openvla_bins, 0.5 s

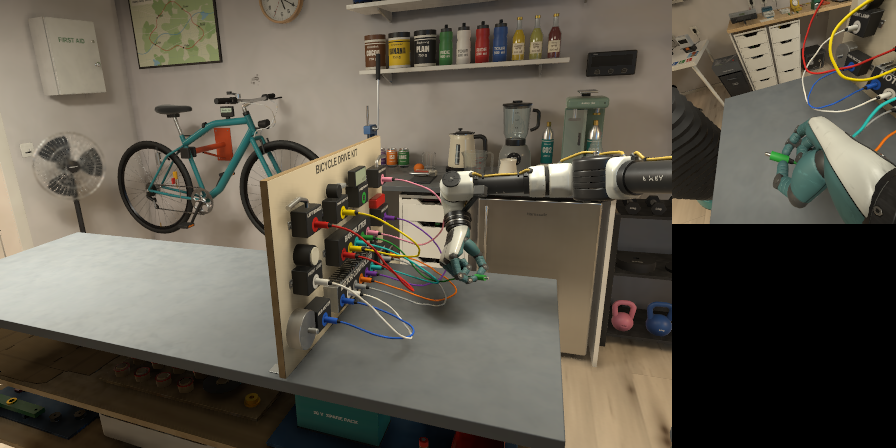R 327 131 1088, 53 82 -22, -79 38 -49, 1, tips 18 34 106, 19 56 108, 6 45 63, -10 43 56, -22 42 51. Base. Camera 560, -5 -96 -29

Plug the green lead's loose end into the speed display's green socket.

90 88 132 143 196 123 1 128 128 128 128 128 128 128 128 128 128 128 128 128 128 128 128 128 128
